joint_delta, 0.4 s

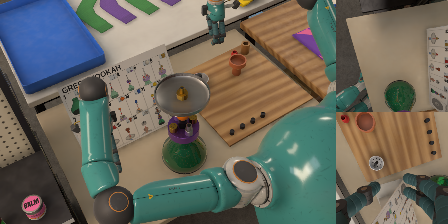R joints 146 55 -93 74 -62 98 73, 566 -127 319, 0 0 -100, -92 40 0, 34, tips 0 -26 146, 12 25 147, -12 25 147. L joints 128 103 -78 103 -71 104 10, 453 403 273, 0 0 -100, 93 -36 0, 126, tips 0 102 126, 12 -100 130, -12 -103 128. Torso joints 348. Base. Camera -228 661 1231, 53 -37 -76, -63 -78 -5

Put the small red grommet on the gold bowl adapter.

R424557486474447459394499t500501500i500500500m500500500 Lt500500500i500499499m500500500 B500500500
